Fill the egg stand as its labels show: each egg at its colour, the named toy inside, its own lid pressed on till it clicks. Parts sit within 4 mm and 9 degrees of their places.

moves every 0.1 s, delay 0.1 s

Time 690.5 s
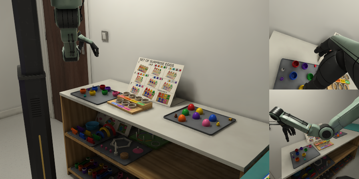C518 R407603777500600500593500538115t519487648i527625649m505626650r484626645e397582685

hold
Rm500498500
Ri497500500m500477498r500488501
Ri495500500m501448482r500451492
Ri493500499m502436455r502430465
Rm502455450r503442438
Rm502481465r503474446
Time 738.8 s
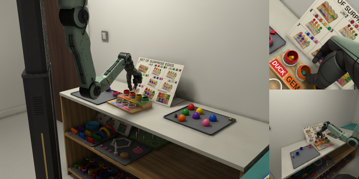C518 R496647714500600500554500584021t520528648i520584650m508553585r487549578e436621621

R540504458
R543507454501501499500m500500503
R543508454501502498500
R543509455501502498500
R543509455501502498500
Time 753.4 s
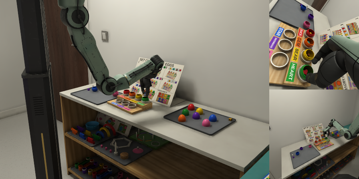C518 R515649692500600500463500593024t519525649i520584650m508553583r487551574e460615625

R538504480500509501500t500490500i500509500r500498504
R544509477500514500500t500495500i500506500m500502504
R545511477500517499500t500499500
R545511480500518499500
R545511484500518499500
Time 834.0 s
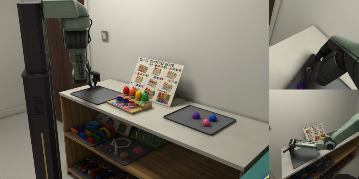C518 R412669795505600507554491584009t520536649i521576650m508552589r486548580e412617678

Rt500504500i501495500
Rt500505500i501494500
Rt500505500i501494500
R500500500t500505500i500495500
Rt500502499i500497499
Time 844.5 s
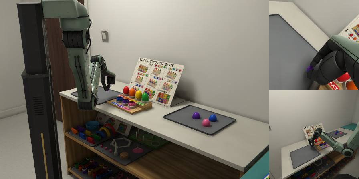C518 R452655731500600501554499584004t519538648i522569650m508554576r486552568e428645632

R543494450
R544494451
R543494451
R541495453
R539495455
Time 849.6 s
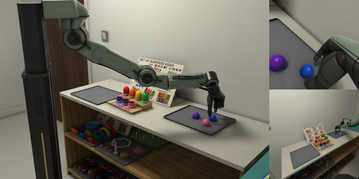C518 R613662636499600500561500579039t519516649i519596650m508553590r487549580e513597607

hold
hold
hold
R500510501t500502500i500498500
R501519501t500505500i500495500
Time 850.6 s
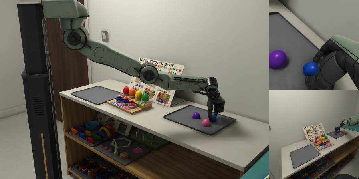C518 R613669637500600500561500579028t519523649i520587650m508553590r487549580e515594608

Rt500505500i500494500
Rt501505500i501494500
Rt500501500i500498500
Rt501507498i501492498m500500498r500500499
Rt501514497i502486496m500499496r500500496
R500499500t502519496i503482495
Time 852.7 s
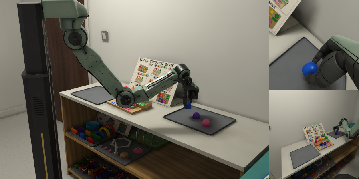C518 R571653651501600500561499579020t520528649i521580650m508554576r486552568e476634613

R441498520
R441498520
R441499521
R441498521
R442498522
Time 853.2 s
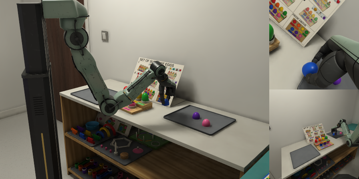C518 R538652662501600500561499579020t520528649i521580650m508554576r486552568e453644615

R442498523
R442498524
R443498524
R444498526
R447497527
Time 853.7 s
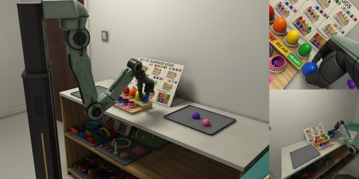C518 R506650675501600500561500579020t520528649i521580650m508554576r486552568e434648612

R451497527
R456498529
R461498533
R465498538
R469501543
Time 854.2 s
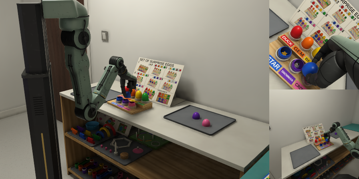C518 R481648692501600499561500579020t520528649i521580650m508554576r486552568e430648614

R474505543
R482511532
R490515517
R496510506
hold
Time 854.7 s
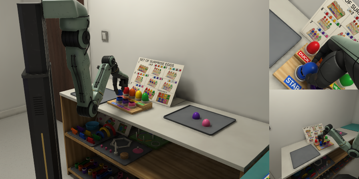C518 R471653709500600499561501579020t520528649i521580650m508554576r486552568e430648619

hold
R501506500
R500511500
R499511500
R500509500
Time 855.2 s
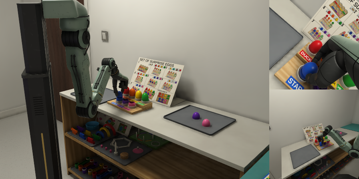C518 R471657709500600500561500579020t520528649i521581650m508554576r486552568e429648617

R500510500
R500513499
R500514499
R500517499
hold
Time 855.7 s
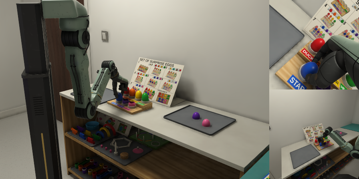C518 R471659709500600501561499579021t520527649i521581650m508554576r486552568e428648615

R500516499
hold
hold
R500508499
R500501499
R500498500
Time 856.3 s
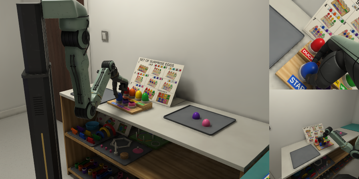C518 R471659709500600500561500579021t520527648i521581650m508554576r486552568e428648615

R500496500
R500496499
hold
R500499500
hold
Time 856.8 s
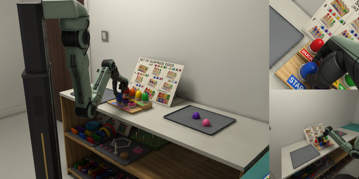C518 R471658709500600500561500579021t520527649i521581650m508554576r486552568e428648616

Rt501514497i502486497
R500502500t500505499i500495499
R500504500t500499500i500501500
hold
Rt500499500
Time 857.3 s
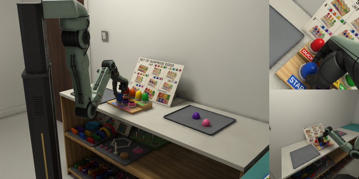C518 R471659709500600500561500579023t519526649i520583650m508554576r486552568e428648615

Ri500501500
Rt501497500i500503500
Rt500494500i499508500m500499504r500499503
Rt500491500i499510500m500499507r500497507
R500497500i500509500m500500507r500497508
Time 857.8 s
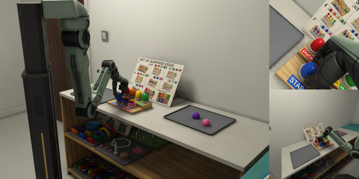C518 R471659709500600500561500579033t519520649i520590650m508553580r487550571e428648615

R500492500t500497500i500505500m500500507r500499507
R500483500m500500506r500500505
R501475500m500499505
R507470498r500500502
R516468495
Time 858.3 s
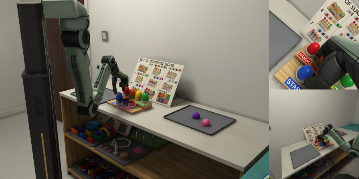C518 R472648708500600500561500579038t520517649i520595650m508552589r487549579e431647622

R533476489
R550486483
R558497480
R560505479
R561509479
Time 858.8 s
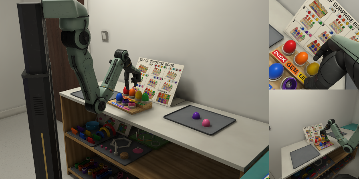C518 R498642699499600500561501579038t519517649i520595650m508552589r487549580e443645627

R561510478
R560510477
R559510476
R558510474
R557510473
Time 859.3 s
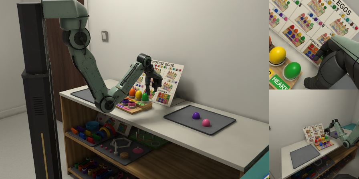C518 R531647686499600500561501579038t519517649i520595650m508552589r487549580e458641625

R557510471
R556511469
R554511466
R552511465
R551511463
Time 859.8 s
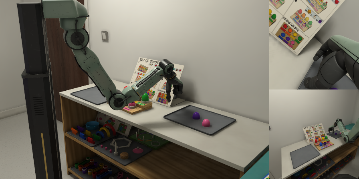C518 R562653668499600500561501579038t519517649i520595650m508552589r487549580e474634619

R550511462
R549512463
R546513466
R535514474
R523513484
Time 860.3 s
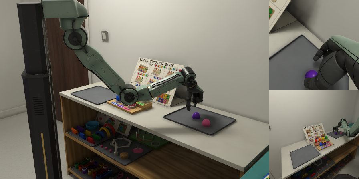C518 R587660648499600500561500579038t519517649i520595650m508552589r487549580e491624612

R511509493
hold
hold
hold
hold
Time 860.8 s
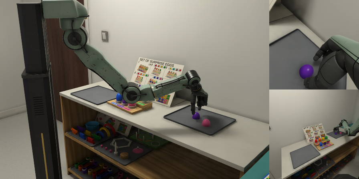C518 R590662646500600500561500579038t519517649i520595650m508552589r487549580e492623611

hold
R500501501
hold
R500500500
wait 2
R500510500t500503500i500497500
R501519500t500505500i500495500
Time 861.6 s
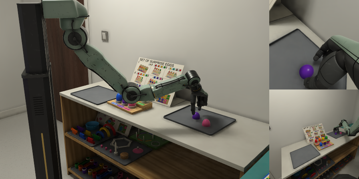C518 R590663646500600500561500579038t519517649i520595650m508552589r487549580e492623611

R501518500t500505500i500495500
R500510500t500504500i500495500
R500504500t500504500i500495500
Rt500504500i500495500
R500500500t500504500i500494500
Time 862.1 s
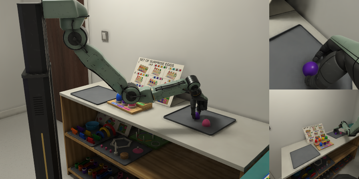C518 R590669646500600500561500579027t519523649i520587650m508552589r487549580e491623611

Rt500504500i500494500
Rt500504500i500498500
Rt500504499i500495499
Rt501510498i502489497m500500497r500500497
Rt502517496i503482495m500500496r500500496
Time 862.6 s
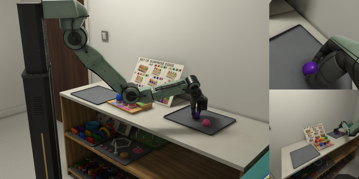C518 R590669646500600500561500579022t519526649i520583650m508552588r487549579e491623611

R499498500t502518496
R496490500t501518496i502483496m500500496r500500497
R492481501m500500496r500500497
R479478504m500500496r500500497
R466479507t502517496m500500496r500501497
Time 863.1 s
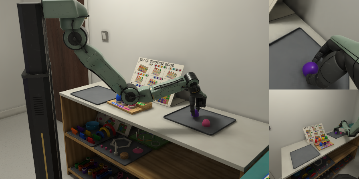C518 R586662647500600500561500579020t519528648i520581650m509552582r487549573e488626612

R455484509m500500496r500501497
R448490510
R443495510t503517496m500501497r500501497
R441497511
R440498511
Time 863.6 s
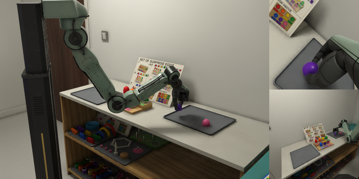C518 R557657652501600500561499579020t519528648i520581650m509553576r486550569e467639613

R440497513m500501499r500501499
R441497515
R441497517
R442497521
R444497524
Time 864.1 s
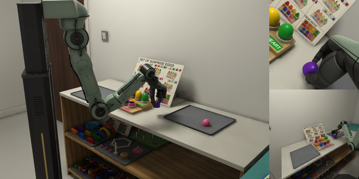C518 R524655661501600500561499579021t520528648i520581650m509554575r486551568e443647612

R447497529
R449496533
R453496535
R459496536
R462497537
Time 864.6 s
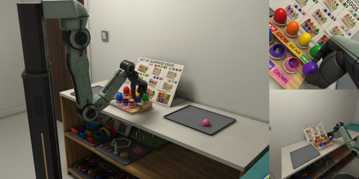C518 R497653679501600499561500579021t520528648i520581650m509554575r486551568e430648610

R463498538
R466501535
R474504526
R484506516
R494504507
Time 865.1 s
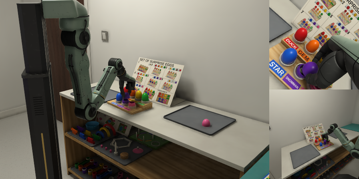C518 R482654695500600499561500579021t520528648i520582650m509554575r486551568e429648612

hold
R500500500
hold
R500502500
R501507499
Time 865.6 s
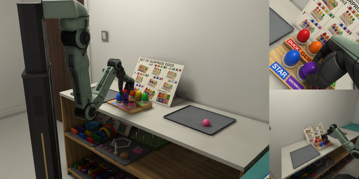C518 R481654696500600500561500579021t520527648i520582650m509554575r486551568e429648612

R501510499
R500510500
R500509500
R500511500
R500512500
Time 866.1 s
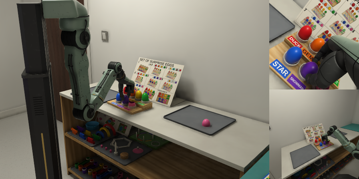C518 R482659696500600500561500579022t520527648i520582650m509554575r486551568e427649609

R500515499
R500517500
R500516500
hold
hold
R499508499
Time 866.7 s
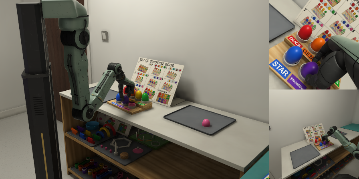C518 R482660696501600501561499579022t519526648i520581649m509554575r486551568e426649609

R499501499
R500498500
R500496499
R500496499
R500497500
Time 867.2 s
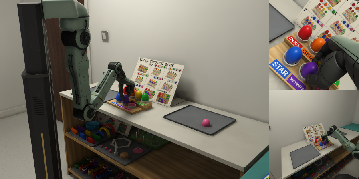C518 R482658696500600500561500579022t519527648i520582650m509554575r486551568e427649610

hold
hold
hold
R500502500t501513498i502487497
R500504500t500504499i500495499
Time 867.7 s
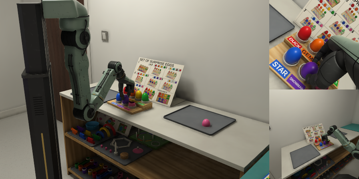C518 R482658696500600500561500579022t519527648i520582650m509554575r486551568e427649610

Rt500499500i500501500
R500501500
Ri500501500
Rt500499500i500501500
Rt501497500i500503500
Rt501493500i500509500m500499504r500499503
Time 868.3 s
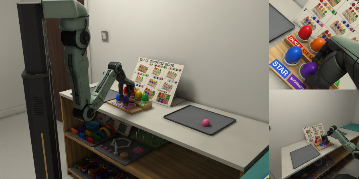C518 R482659696500600500561500579026t519524648i520584650m509554575r486551568e427649609

R500497500t500491500i499511500m500498508r500498507
R500492500t500494500i500508500m500498509r500497508
R500483500t500498500m499499508r500499507
R501477498i500501500m499500506r500499505
R508476490r500500503
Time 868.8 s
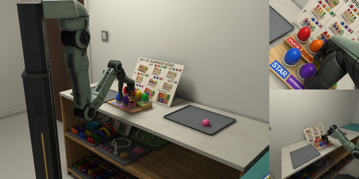C518 R482654696500600500561500579038t520516648i520595650m508552586r487549577e429648613

R517480479m500501502
R527490469r500500501
R533499463
R538504463
R541506466
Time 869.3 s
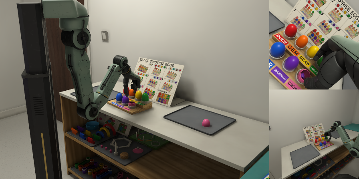C518 R495647681500600500561500579038t520516648i519595650m508553589r487548580e433648612

R544506468
R549506467
R554507467
R556507467
R556506468
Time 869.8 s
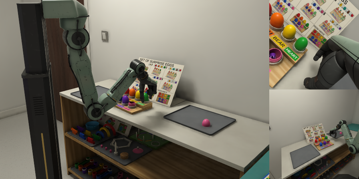C518 R522651662499600500561500579038t520516648i519595650m508553589r487548580e446646612

R556506469
R556506470
R557506470
R557506470
R557506471
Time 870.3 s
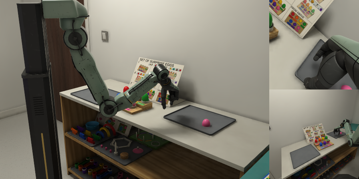C518 R553654644499600500561500579038t520517648i519595650m508553589r487548580e468639609

R556506472
R554505473
R552505474
R548506477
R544507479
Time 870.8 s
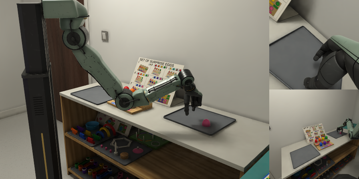C518 R583658628499600500561500579038t520517648i519595650m508553589r487548580e490625603

R537508483
R528510487
R517509493
R507504499
R501501502
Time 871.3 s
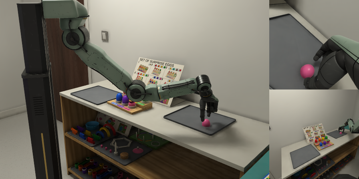C518 R599662620499600500561500579038t520517648i519595650m508553589r487548580e500615599

hold
hold
R502510502t500504500i500496500
R502520502t500505500i500495500
R501518502i500495500
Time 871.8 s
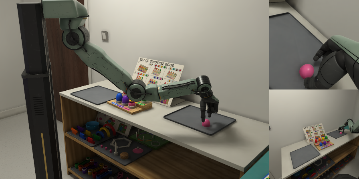C518 R599665621500600500561500579035t520518648i519593650m508553589r487548580e499615600

R500510501t500504500i500495500
R500504500i500495500
Rt500503500i500495500
Rt500503500i500495500
Rt499503500i500495500
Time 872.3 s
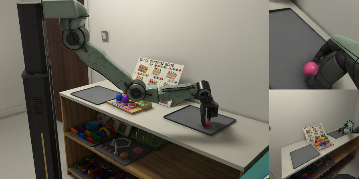C518 R599669621500600500561500579027t520524648i520586650m508553589r487548580e499616600

Rt500503500i501494500
Rt500504500i501494500
Rt500503500i500496499
Rt501510498i501491497m500500498r500500497
R499499500t502516497i502485496m500500496r500500496
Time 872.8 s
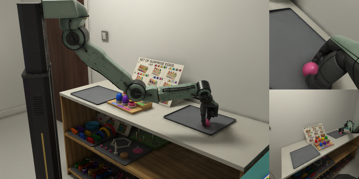C518 R599669621500600500561500579023t519525649i520582650m508553589r487548580e499616600

R495491502t501518496i502484496
R489484505t501518496i502483496m500500496r500500496
R479483509m500500496
R469486513i503483495m500500496r500500497
R462489517m500500496r500501497
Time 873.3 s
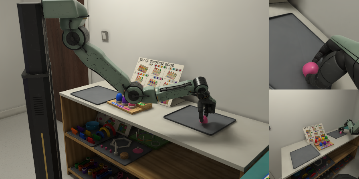C518 R592663624501600500561500579020t519527648i520580650m508553583r487548573e492623602

R457492519
R452495520m500500497r500501497
R448496523t502518496m500500497r500501497
R445496524
R444496525m500501498r500501498
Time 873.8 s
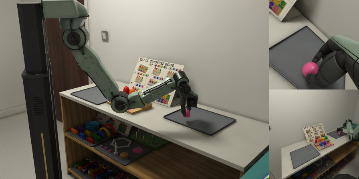C518 R567659635501600500561500579020t520527648i521580650m508553577r487550569e470638607

R445496526
R446495528
R447495530
R448496532
R448496532
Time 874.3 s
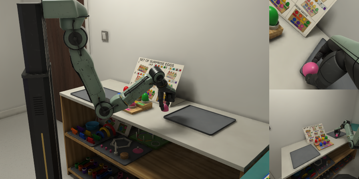C518 R537656650501600500561500579020t520527648i521580650m508554576r486551567e449646610

R449495534
R451494536
R453495537
R454495538
R456496537
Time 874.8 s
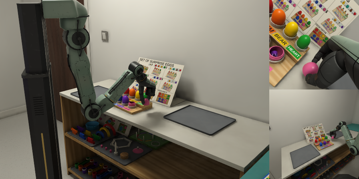C518 R509653670501600499561500579020t520527648i521580650m508554576r487551567e434648611

R460499533
R470503524
R481505515
R491504507
hold
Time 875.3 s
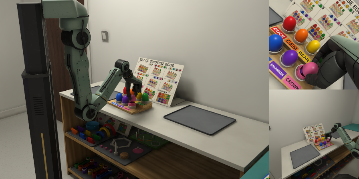C518 R492654684500600499561500579021t520527648i521580650m508554576r487551567e429649610

hold
hold
hold
R500506500
R499511500
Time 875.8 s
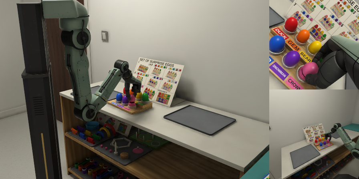C518 R492654684500600500561500579021t520527648i521581650m508554576r487551567e428649609

R499511499
R500509500
R500510500
R500511500
R500514499
